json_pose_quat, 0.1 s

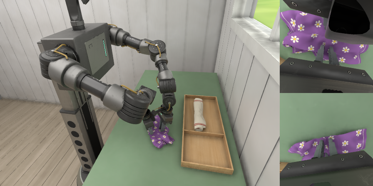R 419 -86 15, 17 11 -98, -51 86 0, 17. L 479 -50 15, -18 -11 -98, -52 86 0, 17. Base. Camera 599 -807 746, -25 81 -53, 96 26 -7
{"right": {"position": [0.419, -0.086, 0.015], "rotation": [0.099, -0.265, 0.959, 0.028], "gripper": 0.017}, "left": {"position": [0.479, -0.050, 0.015], "rotation": [0.100, 0.266, -0.958, 0.027], "gripper": 0.017}, "base": [0.000, 0.000, 0.000]}

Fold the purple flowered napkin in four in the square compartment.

{"right": {"position": [0.420, -0.087, 0.012], "gripper": 0.009}, "left": {"position": [0.479, -0.050, 0.013], "rotation": [0.102, 0.266, -0.958, 0.031], "gripper": 0.009}}
